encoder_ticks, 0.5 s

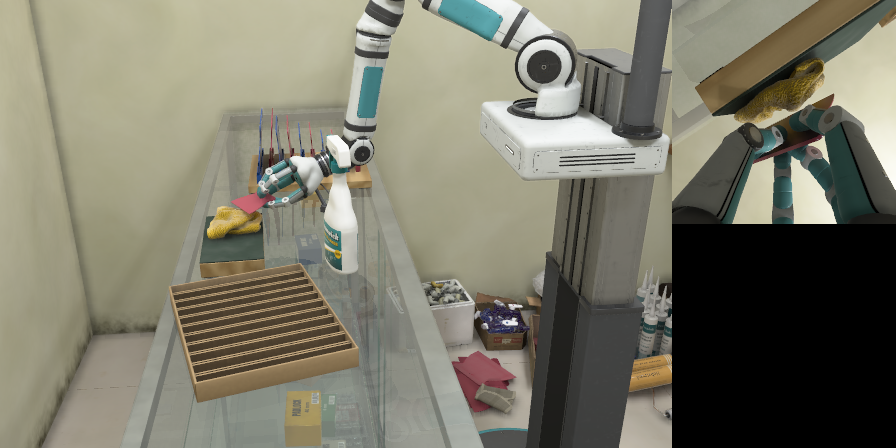R joints 24 55 115 -40 -61 6, 672 -113 104, 91 21 -36, 35 9 93, 0, tips 0 -8 147, 23 -9 146, 5 6 142, -6 5 143, -22 -11 146. Torso joints 966. Base. Camera 588 1429 696, -5 -92 -40, -100 7 -2
2317,2675,3359,1596,1353,2120,0,0,-8,147,23,-9,146,5,6,142,-6,5,143,-22,-11,146,966,0,0,2048

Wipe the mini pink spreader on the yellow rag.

2313,2742,3312,1592,1335,2106,0,0,3,140,23,-7,146,-3,-2,135,3,-3,135,-21,-9,146,966,0,0,2048
